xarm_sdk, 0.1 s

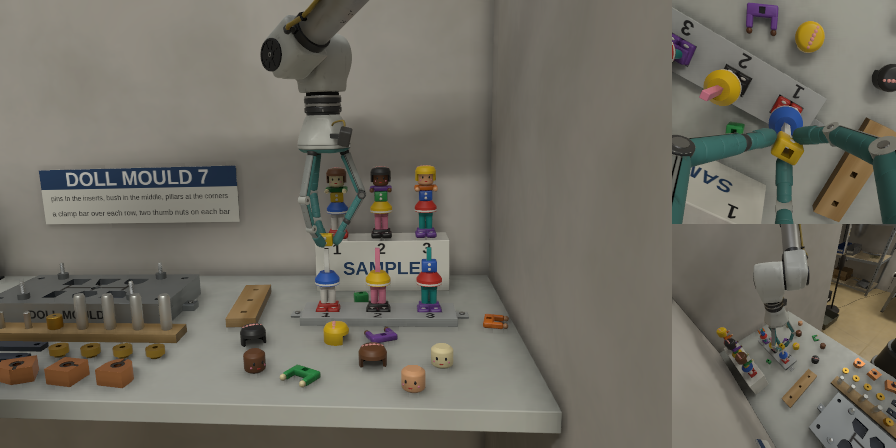R 353 -508 136, 0 0 -100, 31 95 0, 18, tips 0 -14 199, 14 8 200, -14 8 199. Base. Camera -541 -339 344, 96 -20 -20, -21 -98 -3
arm.set_servo_cartesian([353.3, -507.8, 136.2, 179.8, -0.3, 162.1])
arm.set_gripper_position(86)
arm.move_thumb(0.0, -13.9, 199.5)
arm.move_index(13.6, 7.8, 199.6)
arm.move_middle(-13.9, 8.2, 199.4)
base.move(0.0, 0.0, 0.0)

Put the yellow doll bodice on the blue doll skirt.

arm.set_servo_cartesian([353.6, -508.5, 127.2, 179.6, -0.2, 162.3])
arm.set_gripper_position(15)
arm.move_thumb(0.0, -10.9, 197.9)
arm.move_index(7.6, 5.3, 197.6)
arm.move_middle(-8.4, 5.5, 197.7)
base.move(0.0, 0.1, 0.0)
